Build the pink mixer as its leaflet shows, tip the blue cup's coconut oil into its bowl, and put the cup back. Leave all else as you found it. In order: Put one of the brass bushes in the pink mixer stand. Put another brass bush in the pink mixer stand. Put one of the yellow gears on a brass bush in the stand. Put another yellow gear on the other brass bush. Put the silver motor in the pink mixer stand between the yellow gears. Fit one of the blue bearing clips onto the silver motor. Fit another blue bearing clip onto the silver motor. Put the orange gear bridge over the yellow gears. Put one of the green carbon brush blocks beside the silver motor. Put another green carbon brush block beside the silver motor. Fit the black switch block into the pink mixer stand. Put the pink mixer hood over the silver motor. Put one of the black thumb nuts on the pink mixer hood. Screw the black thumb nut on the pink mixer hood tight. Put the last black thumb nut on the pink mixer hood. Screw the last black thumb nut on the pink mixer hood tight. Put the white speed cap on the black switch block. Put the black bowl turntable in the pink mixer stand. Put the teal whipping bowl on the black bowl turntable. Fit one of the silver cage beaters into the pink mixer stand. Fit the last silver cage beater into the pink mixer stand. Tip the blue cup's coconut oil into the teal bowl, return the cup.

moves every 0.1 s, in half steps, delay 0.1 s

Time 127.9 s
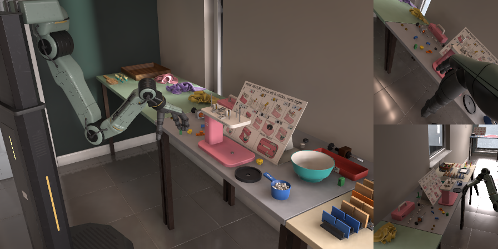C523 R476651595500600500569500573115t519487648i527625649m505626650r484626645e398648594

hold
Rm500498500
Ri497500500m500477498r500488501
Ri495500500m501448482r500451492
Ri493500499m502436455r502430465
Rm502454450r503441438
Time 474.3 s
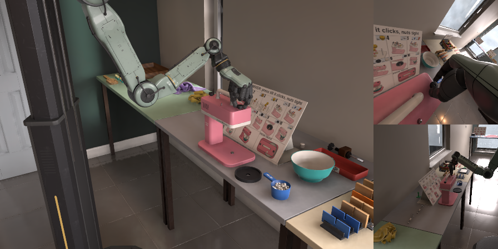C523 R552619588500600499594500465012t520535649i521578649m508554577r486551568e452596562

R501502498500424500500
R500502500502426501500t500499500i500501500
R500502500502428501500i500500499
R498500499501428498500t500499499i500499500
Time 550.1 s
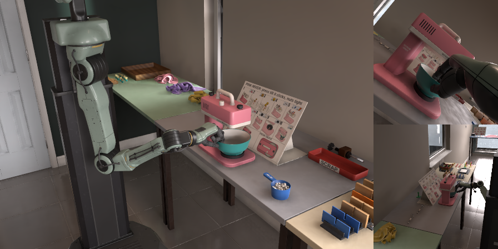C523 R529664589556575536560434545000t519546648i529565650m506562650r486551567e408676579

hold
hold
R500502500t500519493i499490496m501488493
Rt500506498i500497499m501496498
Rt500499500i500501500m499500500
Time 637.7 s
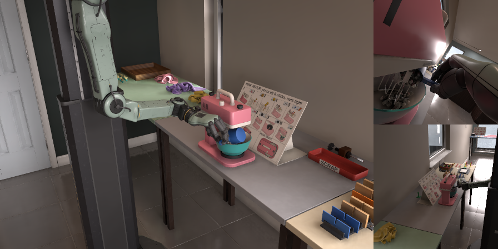C523 R534655576553577465555437445002t519545648i531566649m508566649r487551567e425601554

R514506488479478478500
R512506489488480483500
hold
hold
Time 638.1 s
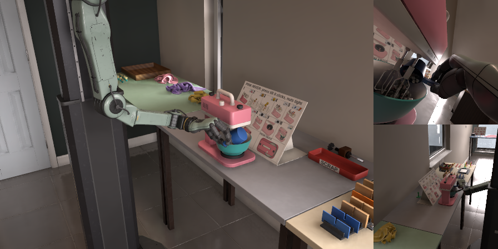C523 R537656574565567465553426458002t519545648i531566649m508566649r487551567e423602553

R500498500500500500500
Rt504534484m499486494
hold
hold
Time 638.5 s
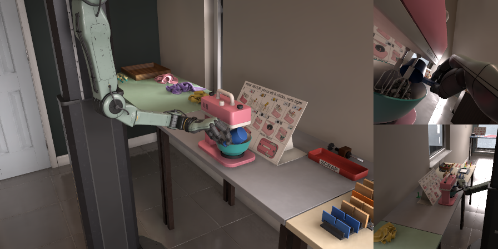C523 R537656574565567464553426458002t519545648i531566649m509566649r487551567e423602553

hold
hold
hold
hold
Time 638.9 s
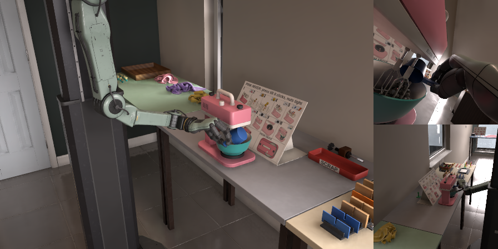C523 R537656574565567464553426458002t519545648i531566649m509566649r487551567e423602553

hold
hold
hold
hold
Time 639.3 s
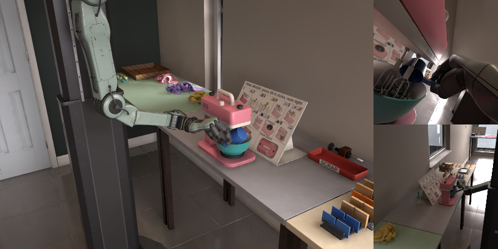C523 R537656574565567464553426458002t519545648i531566649m509566649r487551567e423602553

hold
hold
hold
hold
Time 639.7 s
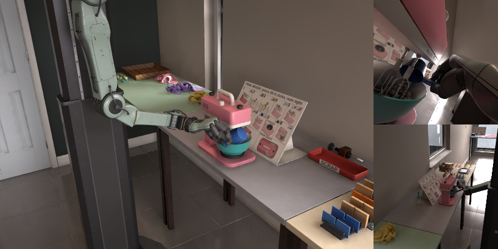C523 R537656574565567464553426458002t519545648i531566649m509566649r487551567e423602553

hold
hold
hold
hold
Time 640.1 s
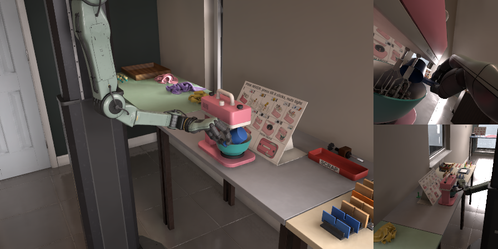C523 R537656574565567464553426458002t519545648i531566649m509566649r487551567e423602553

Rt505534484i497487495m498485493
hold
hold
hold
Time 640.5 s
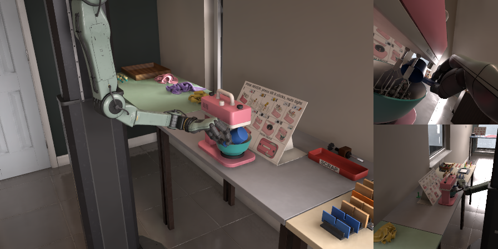C523 R537656574565567464553426458002t519545648i530566649m507566649r487551567e423602553

hold
hold
hold
hold
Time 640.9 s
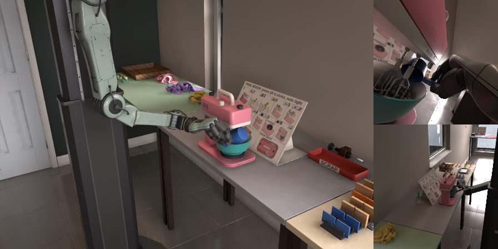C523 R537656574565567464553426458002t519545648i530566649m507566649r487551567e423602553

hold
R493498505504510508500
R487496510510520516500
R487492510522518520500
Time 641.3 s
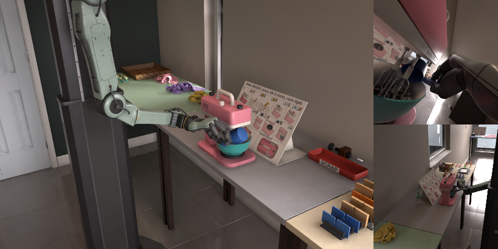C523 R535656575559572462554431452002t519545648i530566649m507566649r487551567e425601554

R491494505535514520500
R498492499545510521500
R507492491551510520500
R518486484550518524500
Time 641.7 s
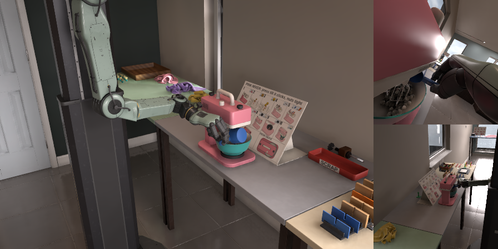C523 R534655576543589484557460429002t519545648i530566649m507566649r487551567e422602551

R526480480548526533500
R524474483543524539500
R516470487539518544500
R504468488539508541500
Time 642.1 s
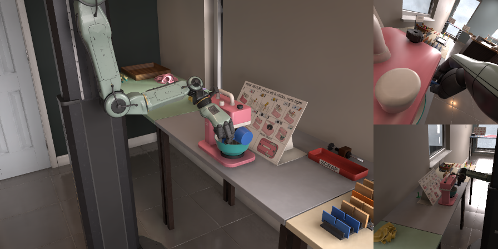C523 R537650573515598512549503413002t519545648i530566650m507566649r487551567e432601555

R497470488541498538500
R495480483545494536500
R501488480551494533500
R505496478553494532500
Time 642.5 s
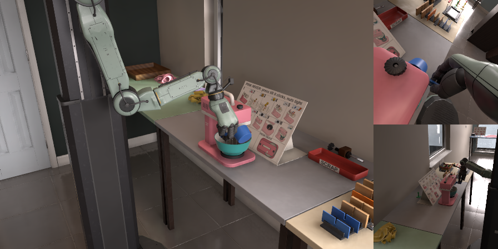C523 R535645571488588546544546423002t519545648i530566650m507566649r487551567e442599553

R509498476555494531500
R510500475550496524500
R509502479542498518500
R511502476527502511500
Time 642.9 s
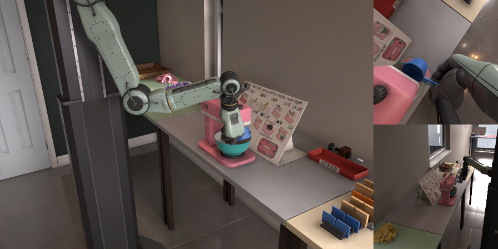C523 R537644568471561574535578449002t520545648i530566650m507565649r487551567e454596546

R518498468513504506500
R526500462508514499500
R532502454507530495500
R536508452511546493500
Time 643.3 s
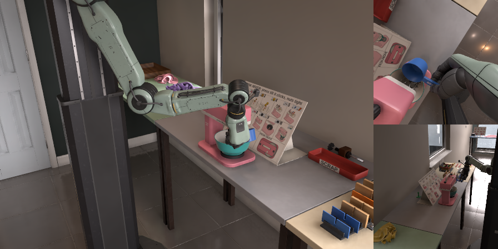C523 R543644560480554582528583452002t520545648i530567650m507565649r487551567e457594542

R537514453515562491500
R535522456516570490500
R534524463517570491500
R533528468519572489500
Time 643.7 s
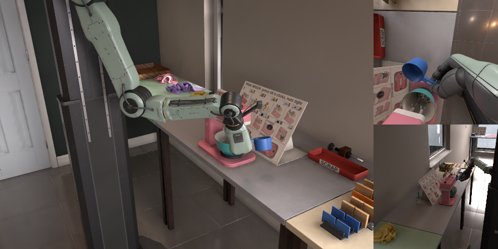C523 R553647550526542587510588454002t520545648i530567650m507565649r487551567e449597540

R535532469519572489500
R535532472519572492500
R536532475520572491500
R534534476520572491500
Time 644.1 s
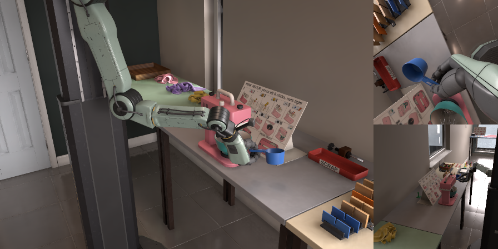C523 R564653543571527565494594467002t520545648i530567650m507565649r487551567e440599543

R533536478520568491500
R529536482520558491500
R521536486517546491500
R515536491512530494500
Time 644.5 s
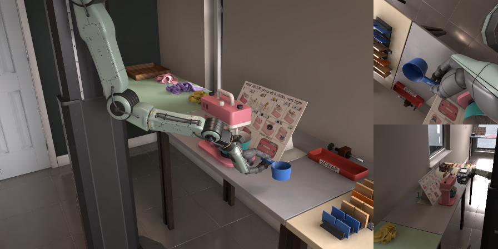C523 R571661537594513532491599486002t520545648i530567650m507565649r487551567e438600545

R507534498505516497500
R501522498
hold
R500500500
